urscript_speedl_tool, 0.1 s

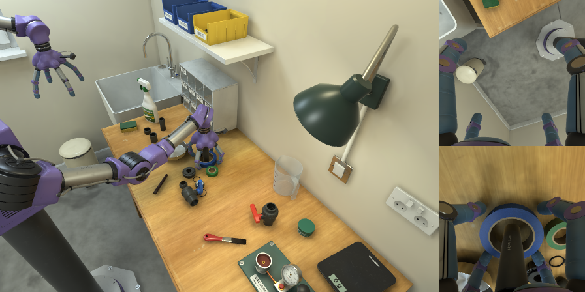R -78 948 1009, 0 100 0, -39 0 -92, 125, tips 0 -73 179, 72 0 179, 0 72 179, -73 0 178. L -778 619 1173, 0 100 0, 78 0 -63, 195, tips 0 110 179, 110 0 179, 0 -110 179, -110 0 179. Camera 968, 0 65 76, 100 1 0

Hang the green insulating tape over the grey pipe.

speedl(in_tool([-0.001, -0.001, -0.045, 0.00, 0.00, 0.00]), a=5) # right
rq_move(91) # right
set_thumb([0.000, 0.000, 0.000]) # right
set_index([0.000, 0.000, 0.000]) # right
set_middle([0.000, 0.000, 0.000]) # right
set_ring([0.000, 0.000, 0.000]) # right
speedl(in_tool([0.000, 0.000, 0.000, 0.00, 0.00, 0.00]), a=5) # left
rq_move(0) # left
set_thumb([0.000, 0.000, 0.000]) # left
set_index([0.000, 0.000, 0.000]) # left
set_middle([0.000, 0.000, 0.000]) # left
set_ring([0.000, 0.000, 0.000]) # left
